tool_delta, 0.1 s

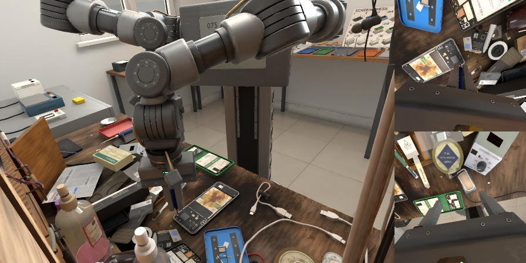R -120 333 637, 0 100 0, -69 0 73, 88. L -92 382 389, 0 100 -1, -100 0 -6, 8. Base. Camera 425, -5 47 88, 99 11 0

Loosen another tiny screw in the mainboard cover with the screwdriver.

R500500500 L500500502501499441492
